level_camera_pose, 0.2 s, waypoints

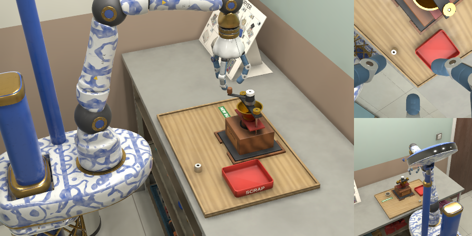R 109 792 1329, -1 100 0, 59 1 -81, 56, tips 0 -43 147, 28 16 147, -28 16 147. Base. Camera 1115, -3 57 82, 100 6 0
R527698582499600500559501419056t500500500i500500500m500500500 B500500500

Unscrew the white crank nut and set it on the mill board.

R535702592500600500518500402045t500513499i497498499m503498499
